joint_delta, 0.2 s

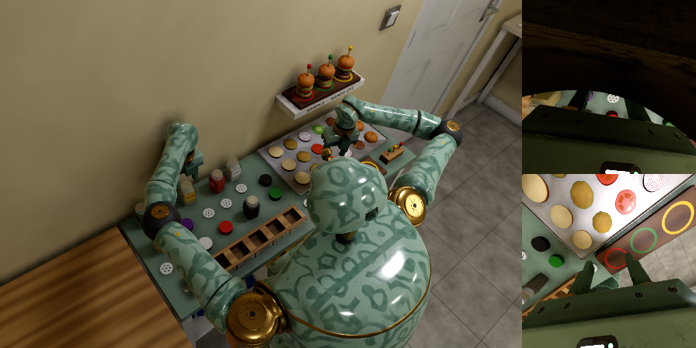R joints 128 80 -117 121 -118 107 -149, 387 -378 156, 0 1 -100, -42 -91 -1, 56. L joints 97 10 -91 56 124 -107 78, 602 80 116, 0 1 -100, -4 -100 -1, 56. Torso joints 318. Base. Camera -96 442 1144, 44 -44 -78, -62 -78 9

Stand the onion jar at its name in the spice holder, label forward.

R500500500500500500500500 L492496504493494505481500 B500500500
